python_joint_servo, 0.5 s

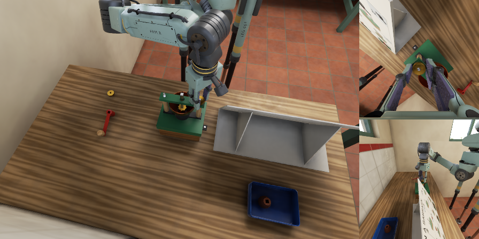R joints 63 102 -63 122 116 -106 -160, 582 -1 206, -1 0 -100, 71 -71 -1, 32. Torso joints 614. Base. Camera 932 11 725, -45 -11 -89, -19 98 -2
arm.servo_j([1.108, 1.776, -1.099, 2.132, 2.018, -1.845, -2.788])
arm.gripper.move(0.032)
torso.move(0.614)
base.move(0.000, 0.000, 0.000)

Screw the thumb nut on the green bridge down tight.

arm.servo_j([1.114, 1.787, -1.106, 2.134, 2.022, -1.832, -2.744])
arm.gripper.move(0.019)
